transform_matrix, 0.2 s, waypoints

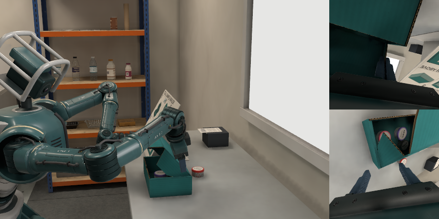R 559 -127 944, 20 46 -86, -10 89 45, 76. L 498 107 921, 97 4 -23, -6 100 -6, 2. Base. Camera 315 -1360 1414, 15 96 -22, 99 -16 -1
right matrix: -0.974 -0.099 0.205 0.559 0.006 0.889 0.459 -0.127 -0.227 0.448 -0.865 0.944; gripper: 0.076
left matrix: -0.228 -0.059 0.972 0.498 -0.067 0.997 0.045 0.107 -0.971 -0.055 -0.232 0.921; gripper: 0.002
base: 0.000 0.000 0.000

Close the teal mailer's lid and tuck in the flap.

right matrix: -0.989 -0.067 0.129 0.561 0.009 0.859 0.511 -0.106 -0.145 0.507 -0.850 0.939; gripper: 0.090
left matrix: -0.241 -0.059 0.969 0.498 -0.064 0.997 0.045 0.107 -0.968 -0.051 -0.244 0.919; gripper: 0.000
